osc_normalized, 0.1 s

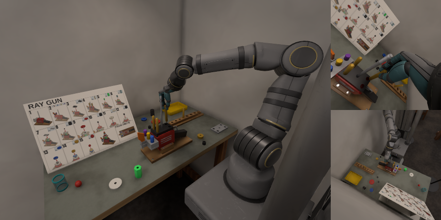R 429 71 211, 0 0 -100, 100 0 0, 3, tips 12 30 104, 20 45 106, 5 46 105. Base. Camera -79 437 507, 73 -52 -45, -59 -80 -3

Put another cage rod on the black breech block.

[0.000, 0.000, 0.000, 0.000, 0.000, 0.000, 1.00, 0.000, 0.000, 0.000, 0.000, 0.000, 0.000, 0.000, 0.000, 0.000, 0.000, 0.000, 0.000]
